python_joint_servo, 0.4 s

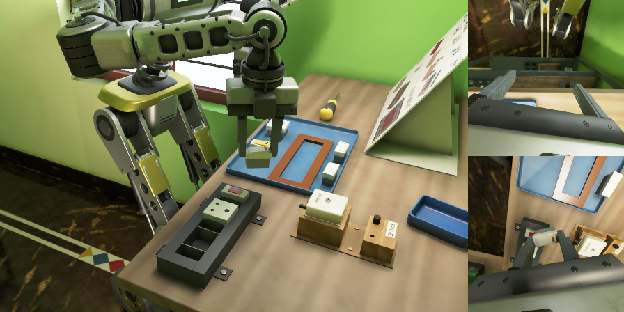R joints 88 43 -77 75 86 -101 79, 532 -280 117, 0 0 -100, 74 68 0, 44. L joints 106 26 -106 131 -85 74 -78, 280 59 56, 0 0 -100, 0 100 0, 110. Torso joints 371. Camera 870 -801 470, -51 69 -51, 79 61 2
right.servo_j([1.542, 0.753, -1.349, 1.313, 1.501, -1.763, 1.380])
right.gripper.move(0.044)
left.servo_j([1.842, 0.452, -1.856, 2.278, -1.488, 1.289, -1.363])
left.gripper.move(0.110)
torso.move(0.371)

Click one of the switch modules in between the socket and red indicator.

right.servo_j([1.521, 0.808, -1.330, 1.307, 1.485, -1.760, 1.624])
right.gripper.move(0.034)
